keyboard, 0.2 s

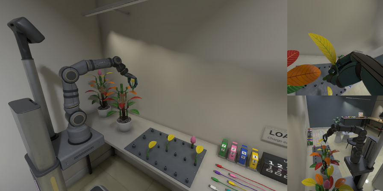R -88 278 978, 1 100 0, 100 -1 2, 4, tips 13 31 104, 20 47 105, 5 47 105. Base. Camera 715, -1 34 94, 100 2 0

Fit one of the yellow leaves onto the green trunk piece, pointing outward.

> a31 r19 w43 q2 x4 thumb 0 2 0
